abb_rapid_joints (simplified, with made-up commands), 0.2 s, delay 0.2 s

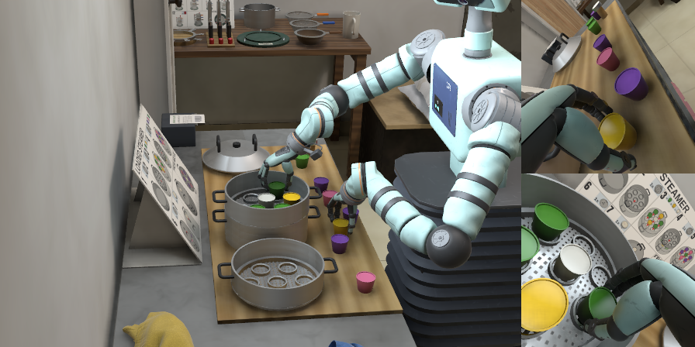R joints 60 23 -57 98 62 -118 117, 503 -13 125, 0 0 -100, 99 -13 0, 34, tips 13 14 104, 18 61 106, 4 60 105. L joints 30 41 -51 123 66 -75 22, 336 54 47, 0 0 -100, -38 93 0, 56, tips 12 -5 105, 18 -73 106, 3 -74 105. Torso joints 283. Base. Camera 704 1670 999, -8 -89 -44, -100 9 1
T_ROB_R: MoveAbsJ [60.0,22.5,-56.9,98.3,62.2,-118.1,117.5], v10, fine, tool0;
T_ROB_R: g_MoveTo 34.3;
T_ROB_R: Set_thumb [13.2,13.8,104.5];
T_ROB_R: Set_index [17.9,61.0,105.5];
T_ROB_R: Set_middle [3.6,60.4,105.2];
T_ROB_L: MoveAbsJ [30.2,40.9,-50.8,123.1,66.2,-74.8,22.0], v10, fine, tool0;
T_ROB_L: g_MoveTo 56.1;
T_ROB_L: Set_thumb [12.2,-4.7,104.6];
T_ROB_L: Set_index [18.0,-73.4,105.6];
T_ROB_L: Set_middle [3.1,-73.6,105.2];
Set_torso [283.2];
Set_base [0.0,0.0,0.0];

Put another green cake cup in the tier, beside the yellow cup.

T_ROB_R: MoveAbsJ [59.9,22.7,-57.2,98.0,61.6,-116.9,116.5], v10, fine, tool0;
T_ROB_R: g_MoveTo 20.2;
T_ROB_R: Set_thumb [13.2,17.8,104.5];
T_ROB_R: Set_index [17.9,58.0,105.5];
T_ROB_R: Set_middle [3.6,59.4,105.3];
T_ROB_L: MoveAbsJ [29.7,40.6,-51.0,122.7,64.8,-74.5,22.0], v10, fine, tool0;
T_ROB_L: g_MoveTo 48.3;
T_ROB_L: Set_thumb [12.2,-9.7,104.6];
T_ROB_L: Set_index [18.0,-69.4,105.6];
T_ROB_L: Set_middle [3.1,-68.6,105.2];
